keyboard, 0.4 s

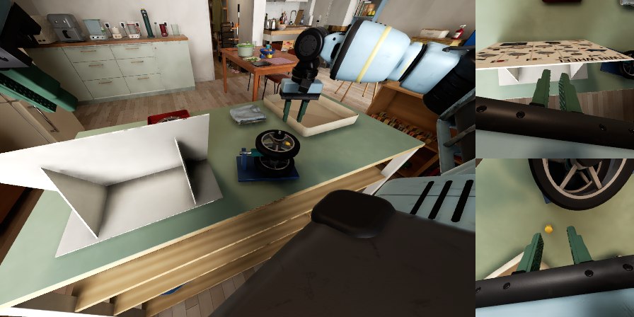R 188 272 494, -1 100 -1, -100 -1 2, 38. L -239 86 202, -7 85 52, 99 0 12, 15. Base. Camera 429, 0 68 73, 100 0 0

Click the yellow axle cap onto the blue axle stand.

R> d27 f71 w39 q13
